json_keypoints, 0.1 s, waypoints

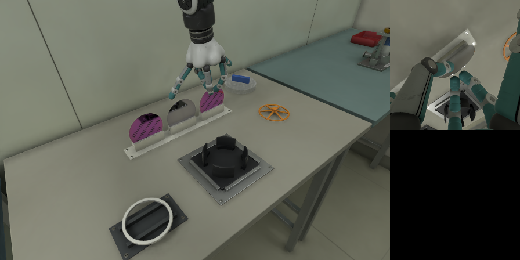R 711 49 108, 1 -17 -98, -100 -5 0, 15, tips 0 -16 147, 113 -37 129, 9 12 147, -9 12 147, -113 -37 129. Base. Camera 199 421 440, 67 -41 -62, -54 -84 -4
{"arm": {"points": [709.7, 69.7, 226.1, 728.1, 49.6, 107.9, 693.1, 48.0, 107.9], "thumb": [0.0, -16.1, 146.7], "index": [112.6, -36.9, 128.9], "middle": [9.0, 12.2, 147.0], "ring": [-9.0, 12.3, 147.0], "little": [-112.6, -36.9, 128.9]}, "base": [0.0, 0.0, 0.000]}

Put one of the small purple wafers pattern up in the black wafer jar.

{"arm": {"points": [709.5, 70.7, 217.9, 720.9, 50.3, 99.7, 700.1, 49.3, 99.7], "thumb": [0.0, -8.5, 146.6], "index": [112.8, -37.1, 128.7], "middle": [4.1, 5.9, 146.7], "ring": [-4.1, 5.6, 146.7], "little": [-112.8, -37.1, 128.7]}}
